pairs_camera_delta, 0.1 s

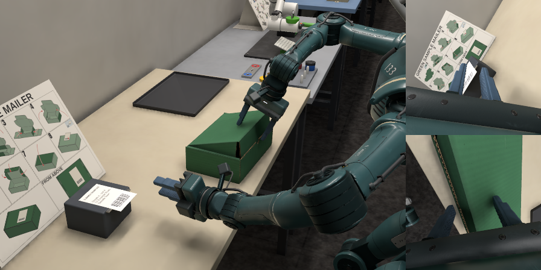R 141 -19 1427, -34 75 57, -82 -53 20, 71. L -95 121 1167, -80 -19 57, 28 73 63, 26. Base. Camera 752, -1 -89 -46

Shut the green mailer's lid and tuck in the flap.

R: position x=+12 y=+7 z=-4 rotation rx=-5.0 ry=+3.8 rz=-8.4 grip=-1 | L: position x=-26 y=+12 z=-13 rotation rx=-11.9 ry=+3.8 rz=+8.0 grip=+3 | base forward=+0 left=+0 turn_left=+0.0
